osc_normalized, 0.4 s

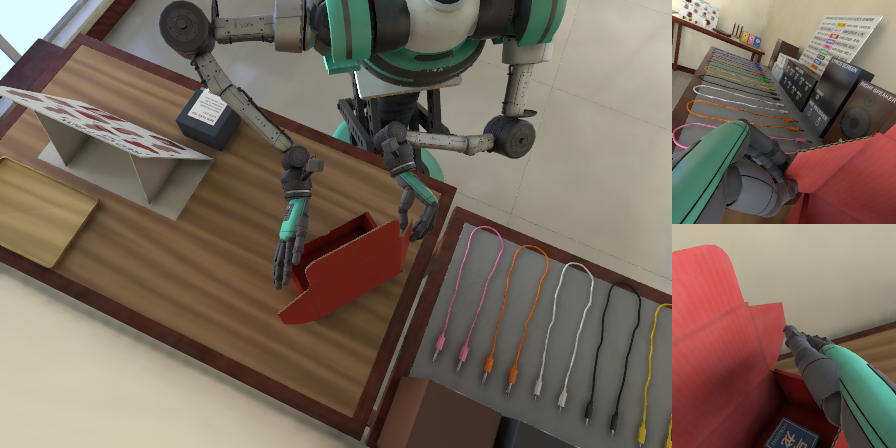R 497 -330 118, 74 47 -48, 60 -79 14, 28, tips 55 104 74, 26 141 101, 4 153 102, -17 144 97, -40 123 85. L 485 -125 131, 79 -41 -45, -51 -85 -13, 1, tips 16 -39 124, 22 -54 125, 5 -55 127, -13 -55 121, -28 -49 109. Base. Camera 720 -365 975, -32 9 -94, 19 98 3

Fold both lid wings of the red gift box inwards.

[0.000, 0.000, 0.000, 0.000, 0.000, 0.000, 0.42, 0.000, 0.000, 0.000, 0.000, 0.000, 0.000, 0.000, 0.000, 0.000, 0.000, 0.000, 0.000, 0.000, 0.000, 0.000, 0.003, 0.000, 0.002, 0.000, 0.000, 0.000, 0.71, 0.000, 0.049, 0.001, 0.002, -0.062, -0.002, 0.000, -0.059, -0.005, 0.000, -0.049, 0.000, -0.005, -0.055, 0.000, 0.000, 0.000, 0.000]
